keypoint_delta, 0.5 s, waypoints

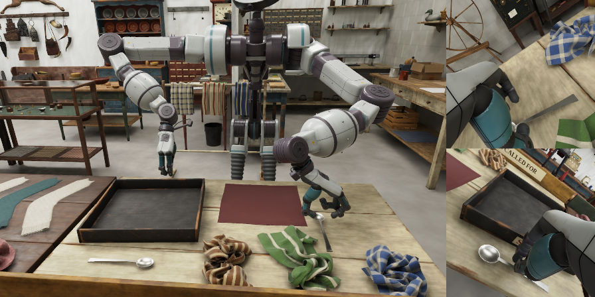R -241 550 1160, -1 100 -4, -10 -4 -99, 0, tips 21 52 153, 30 66 155, 6 65 154. L 314 556 812, 0 100 0, -100 0 7, 28, tips 24 -24 135, 25 -89 136, 8 -55 93. Base. Camera 1402, -1 36 93, 100 2 0

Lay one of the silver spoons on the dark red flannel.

R500500501500501497500500497t501503499i499498499m500500500 L501506500516499499481499501t500486498i501511500m500500499 B500500500
